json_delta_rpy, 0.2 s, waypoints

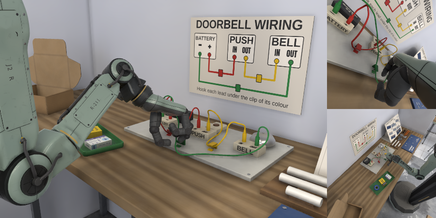R 495 -43 32, -1 -30 -95, 89 -44 13, 10, tips 22 36 128, 23 77 130, 8 52 89, -14 48 79. Camera -110 -547 377, 71 65 -29, 67 -74 0

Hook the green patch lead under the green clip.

{"arm": {"position": {"x": 2.3, "y": 0.8, "z": -2.1}, "rotation": {"roll": 0.7, "pitch": -1.4, "yaw": -3.0}, "grip": 0.08, "thumb": {"thumb_x": 0.0, "thumb_y": 0.0, "thumb_z": -0.1}, "index": {"index_x": -0.1, "index_y": -0.1, "index_z": 0.0}, "middle": {"middle_x": 0.0, "middle_y": 0.1, "middle_z": 0.4}, "ring": {"ring_x": 0.0, "ring_y": 0.0, "ring_z": -0.4}}}
